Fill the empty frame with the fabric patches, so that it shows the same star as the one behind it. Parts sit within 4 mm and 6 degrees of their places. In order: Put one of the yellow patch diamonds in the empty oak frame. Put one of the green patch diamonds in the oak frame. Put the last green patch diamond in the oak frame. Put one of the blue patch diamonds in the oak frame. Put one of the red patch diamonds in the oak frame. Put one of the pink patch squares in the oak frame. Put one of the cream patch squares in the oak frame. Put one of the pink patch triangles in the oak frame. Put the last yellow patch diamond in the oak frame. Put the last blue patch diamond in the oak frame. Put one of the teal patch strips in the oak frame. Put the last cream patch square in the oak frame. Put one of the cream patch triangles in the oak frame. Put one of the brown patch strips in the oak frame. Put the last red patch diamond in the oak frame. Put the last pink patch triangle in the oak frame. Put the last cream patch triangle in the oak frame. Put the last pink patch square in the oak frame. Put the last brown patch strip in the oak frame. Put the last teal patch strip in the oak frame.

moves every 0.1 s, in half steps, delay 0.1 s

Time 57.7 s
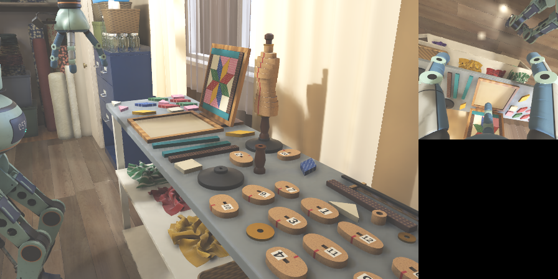C519 R405529499500600499478501598142t500418647i571541647m429541647e337425535

hold
B502502502
B505507507
B510513513
B516520519
B520526524
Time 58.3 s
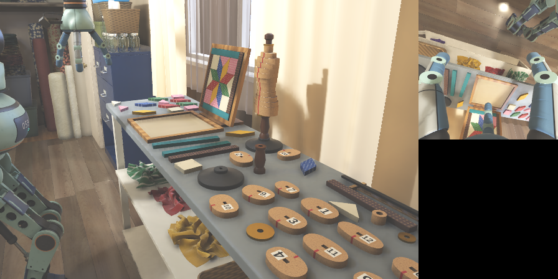C519 R408529506501600499476501597142t500418647i571541647m429541647e339425539

B523530528
B525533532
B526534533
B526534533
B525533532
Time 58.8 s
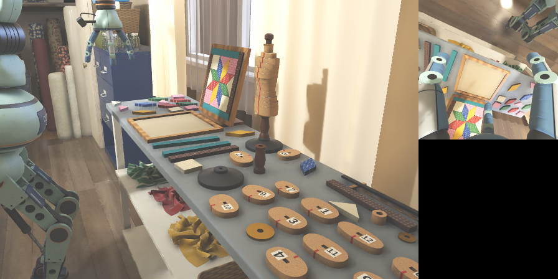C519 R421529537500600499465501594142t500418647i571541647m429541647e348425561

B523530529
B520526525
B516520520
B511514514
B506507507
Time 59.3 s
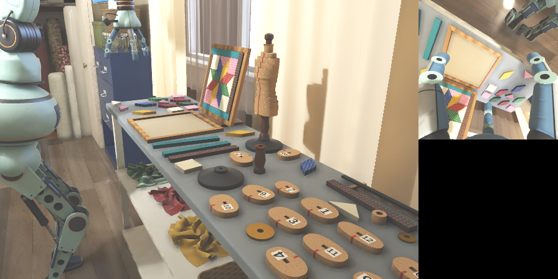C519 R428529565500600499456501590142t500418647i571541647m429541647e353425582

hold
hold
hold
hold
hold
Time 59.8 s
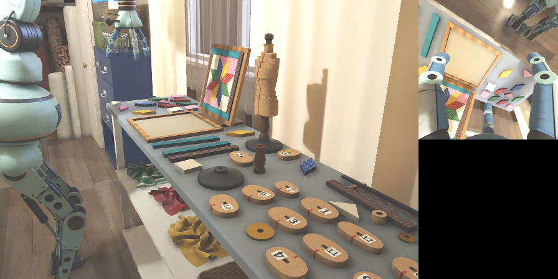C519 R429529566501600499455501589142t500418647i571541647m429541647e354425585

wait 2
R500502502t500505500i495497500m505497500
R500506506t500512500i490494500m510494500
R498514512i490494500m510494500
R499520516500502500500t500510499i491495499m509495499
R499528522500504500500t500506500i491495500m509495500
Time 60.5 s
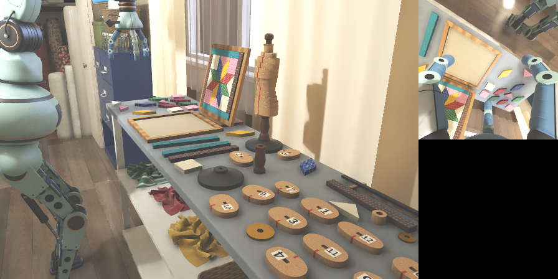C519 R429530568501600499455501589127t500428647i562536647m438536647e355425585

R499534528500504500500t500506500i490495500m510495500
R499542534500508500500t500505500i490494500m510494500
R499546538500512500500t500506500i490494500m510494500
R497548540500514500500t500507500i490494500m510494500
R498550542500514500500t500508500i490494500m510494500
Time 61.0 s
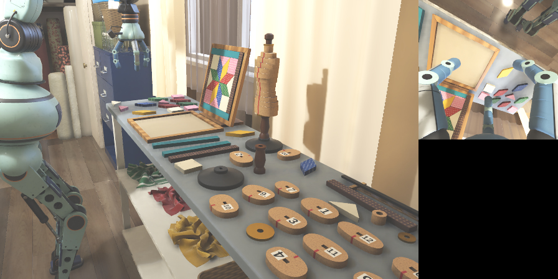C519 R428540576500600499461501592100t500438647i548528647m452528647e359427587

R498552542500514500500t500509500i490494500m510494500
R498552542500514500500t500509500i490494500m510494500
R498552542502514500500t500509500i495497500m505497500
R499550540502514500500t500509500i495497500m505497500
R497550540500514500500t500512500
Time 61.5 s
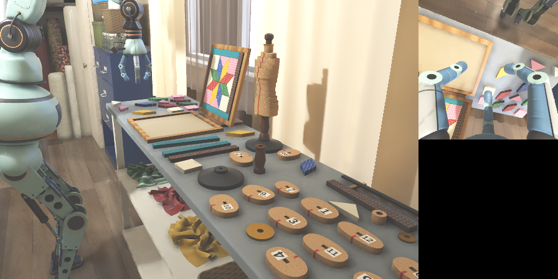C519 R428555588500600499474501597071t500451647i535520647m465520647e366431590

R498550542500514500500t500503500i495497499m505497499
R498548542500514498500t500512497i483490494m517490494
R500548542500514498500t500504499i496498499m504498499
R499548540500514500500t500513497i488493496m512493496
R499544538502512500500t500499502i509505503m491505503
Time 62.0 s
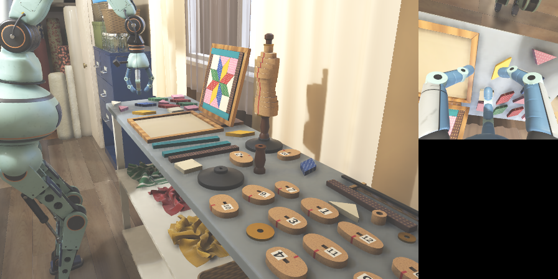C519 R427568599500600499487501599043t500464645i523513644m477513644e375436595

R497538534502510500500
R497534530500508500500t500495502
R499530526
R501524522500502500500
R499520518
